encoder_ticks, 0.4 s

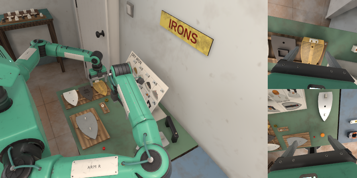R joints 107 34 -85 111 -72 98 -101, 490 -104 264, 0 0 -100, 0 -100 0, 110. L joints 81 62 -87 103 84 -86 -51, 567 374 40, 0 1 -100, 100 -3 0, 97. Torso joints 580. Base. Camera 201 -642 936, 41 62 -67, 85 -52 4
3263,2440,1082,3314,1232,3167,897,110,2965,2759,1054,3218,3005,1075,1464,97,580,0,0,2048

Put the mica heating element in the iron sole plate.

3263,2440,1082,3314,1232,3167,897,110,2948,2758,1050,3216,2992,1093,1465,97,580,0,0,2048
